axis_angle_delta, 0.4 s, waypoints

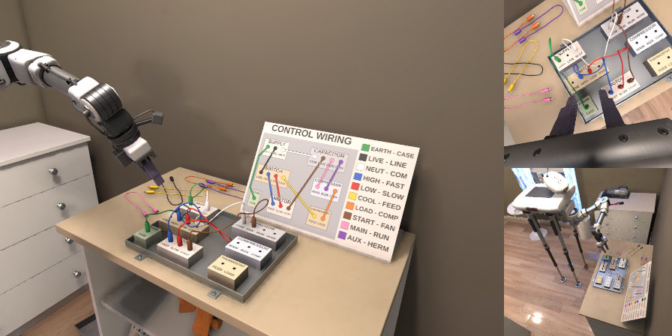R 634 -207 200, 42 -14 -90, -33 -94 -1, 36. Base. Camera 90 -835 560, 78 49 -39, 53 -85 1

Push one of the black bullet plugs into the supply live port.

position: 7.2 7.5 0.1; rotation: 0.34 0.53 -0.78 35.1
base: 0.0 0.0 0.0
